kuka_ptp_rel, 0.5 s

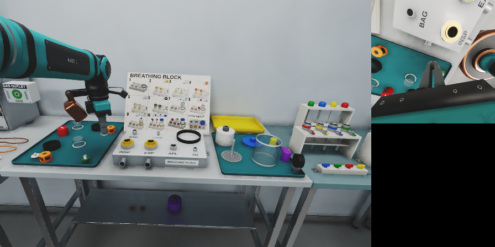R joints 15 -2 105 0 77 -122, 613 -152 110, 0 0 -100, -96 -28 0, 7. Camera -76 -241 436, 86 -29 -41, -30 -95 4

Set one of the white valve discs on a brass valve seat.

PTP_REL {A1 6.83, A2 -0.47, A3 1.33, A4 0.02, A5 -0.84, A6 -6.83}
GRIP(6.9)
